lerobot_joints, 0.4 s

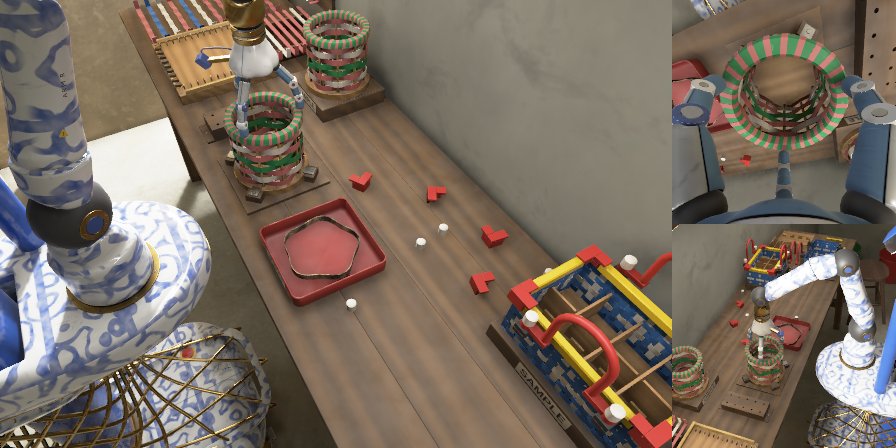R joints -30 12 -7 107 1 61 -19, 429 166 180, 0 0 -100, 75 66 0, 137, tips 0 -77 147, 65 38 147, -67 38 147. Torso joints 476. Base. Camera 195 -593 757, 29 56 -77, 88 -48 -1
{"j1.pos": -30.2, "j2.pos": 12.0, "j3.pos": -6.8, "j4.pos": 107.3, "j5.pos": 1.5, "j6.pos": 60.8, "j7.pos": -18.7, "grip.pos": 96, "thumb_x.pos": 0.0, "thumb_y.pos": -76.7, "thumb_z.pos": 146.7, "index_x.pos": 65.3, "index_y.pos": 37.9, "index_z.pos": 146.6, "middle_x.pos": -66.5, "middle_y.pos": 38.4, "middle_z.pos": 146.5, "t1.pos": 475.9, "forward.pos": 0.0, "left.pos": 0.0, "turn_left.pos": 0.0}

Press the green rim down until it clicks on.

{"j1.pos": -30.2, "j2.pos": 12.1, "j3.pos": -6.8, "j4.pos": 107.2, "j5.pos": 1.5, "j6.pos": 60.9, "j7.pos": -18.7, "grip.pos": 62, "thumb_x.pos": 0.0, "thumb_y.pos": -53.8, "thumb_z.pos": 151.0, "index_x.pos": 30.3, "index_y.pos": 17.4, "index_z.pos": 147.6, "middle_x.pos": -30.3, "middle_y.pos": 17.5, "middle_z.pos": 147.5, "t1.pos": 475.9, "forward.pos": -0.2, "left.pos": 0.0, "turn_left.pos": 0.0}
